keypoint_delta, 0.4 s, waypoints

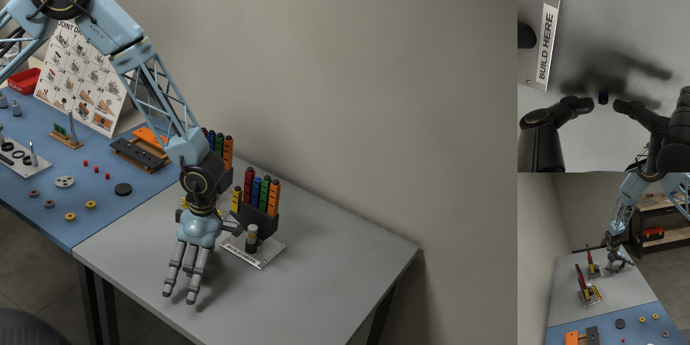R -72 998 987, 0 100 -2, -32 -2 -95, 29, tips 0 -27 158, 30 125 157, 0 25 160, -30 124 158. Base. Camera 1022, 4 58 81, 100 -7 0

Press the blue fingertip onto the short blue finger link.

R500519500499501495502501504t500503500i500500500m500496500r500501499 B500500500
